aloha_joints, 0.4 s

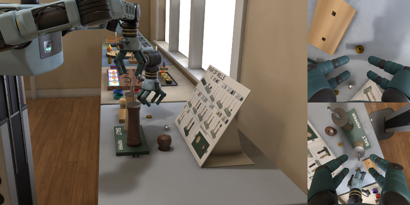R joints 106 0 -97 87 -74 84 98, 389 96 266, 0 0 -100, -98 21 0, 48, tips 18 -32 131, 19 33 131, -19 32 131, -19 -32 131. L joints 95 57 -124 101 -93 60 90, 447 289 62, -1 0 -100, 70 71 -1, 35, tips 19 25 110, 19 -26 111, -19 -26 110, -19 25 111. Torso joints 754. Base. Camera 606 -1130 542, -10 95 -31, 99 11 1
[1.650, 0.987, -2.168, 1.767, -1.629, 1.051, 1.577, 0.31, 0.019, 0.025, 0.110, 0.019, -0.026, 0.111, -0.019, -0.026, 0.110, -0.019, 0.025, 0.111, 1.843, -0.009, -1.694, 1.518, -1.294, 1.462, 1.710, 0.43, 0.018, -0.032, 0.131, 0.019, 0.033, 0.131, -0.019, 0.032, 0.131, -0.019, -0.032, 0.131, 0.754, 0.000, 0.000, 0.000]

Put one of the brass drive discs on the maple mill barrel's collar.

[1.586, 0.947, -2.171, 1.707, -1.652, 0.988, 1.613, 0.31, 0.019, 0.025, 0.111, 0.019, -0.026, 0.110, -0.019, -0.026, 0.110, -0.019, 0.026, 0.110, 1.843, -0.009, -1.694, 1.518, -1.293, 1.462, 1.710, 0.43, 0.018, -0.032, 0.131, 0.019, 0.032, 0.131, -0.019, 0.032, 0.131, -0.019, -0.032, 0.131, 0.754, 0.000, 0.000, 0.000]
